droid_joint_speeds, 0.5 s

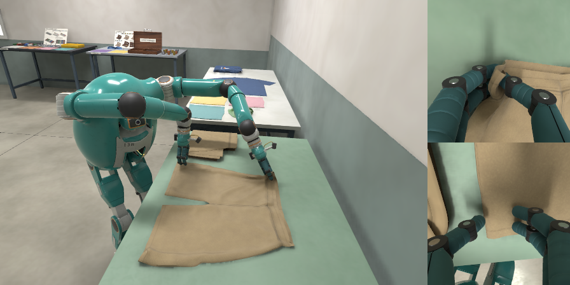R joints 127 15 -96 99 -81 67 -16, 332 133 830, 0 0 -100, 54 -84 0, 34, tips 0 -26 146, 12 25 146, -12 25 147. L joints 103 65 -92 81 -114 48 6, 713 295 841, 57 6 -82, 57 -75 34, 0, tips 0 5 145, 12 -5 147, -12 -5 147. Torso joints 410. Base. Camera 1178 -589 1479, -60 66 -45, 73 68 3

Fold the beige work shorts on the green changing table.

[-0.04, -0.03, -0.04, -0.02, -0.04, -0.03, 0.01, 0.72, 0.000, 0.000, 0.000, 0.000, 0.000, 0.000, 0.000, 0.000, 0.000, 0.00, 0.00, 0.00, 0.00, 0.00, 0.00, 0.00, 1.00, 0.000, 0.000, 0.000, 0.000, 0.000, 0.000, 0.000, 0.000, 0.000, 0.000, 0.000, 0.000, 0.000]
